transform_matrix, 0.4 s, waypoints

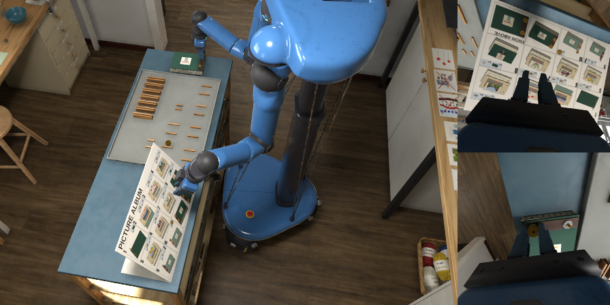R 378 -422 55, 0 0 -100, 3 100 0, 22. L 371 422 210, 50 0 -87, 0 100 0, 22. Base. Camera 155 1089 1510, 3 -54 -84, -100 -6 1
right matrix: -1.000 0.029 0.003 0.378 0.029 1.000 -0.001 -0.422 -0.003 -0.001 -1.000 0.055; gripper: 0.022
left matrix: -0.868 0.004 0.497 0.371 0.003 1.000 -0.002 0.422 -0.497 0.000 -0.868 0.210; gripper: 0.022
base: 0.000 0.000 0.000

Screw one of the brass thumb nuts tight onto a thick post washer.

right matrix: -0.559 0.829 0.001 0.376 0.829 0.559 -0.003 -0.424 -0.003 -0.001 -1.000 0.055; gripper: 0.000
